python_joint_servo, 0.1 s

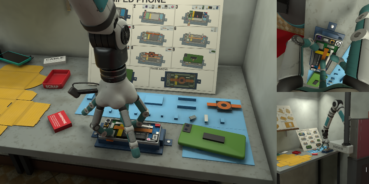R joints 1 31 118 -5 35 29, 497 -17 34, -8 -5 -100, 90 -43 -5, 44, tips 0 -30 132, 113 -37 129, 18 24 133, -17 24 132, -113 -36 129. Torso joints 689. Base. Camera 81 -281 485, 74 37 -57, 42 -91 -4
arm.servo_j([0.010, 0.546, 2.067, -0.093, 0.605, 0.510])
arm.gripper.move(0.044)
arm.move_thumb(0.000, -0.030, 0.132)
arm.move_index(0.113, -0.037, 0.129)
arm.move_middle(0.018, 0.024, 0.133)
arm.move_ring(-0.017, 0.024, 0.132)
arm.move_little(-0.113, -0.036, 0.129)
torso.move(0.689)
base.move(0.000, 0.000, 0.000)

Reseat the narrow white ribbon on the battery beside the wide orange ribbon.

arm.servo_j([0.011, 0.526, 2.063, -0.090, 0.628, 0.506])
arm.move_index(0.113, -0.036, 0.129)
arm.move_middle(0.018, 0.025, 0.133)
arm.move_ring(-0.018, 0.024, 0.132)
